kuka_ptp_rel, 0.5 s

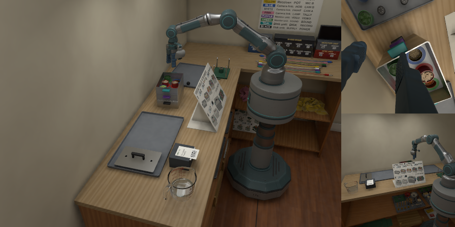R joints -6 48 62 0 70 -42, 723 79 218, -1 0 -100, -74 67 1, 58. Torso joints 252. Base. Camera 161 1872 1116, 26 -78 -58, -96 -29 -3

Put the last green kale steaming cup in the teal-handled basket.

PTP_REL {A1 6.10, A2 9.17, A3 -4.65, A4 -0.10, A5 -4.61, A6 -16.81}
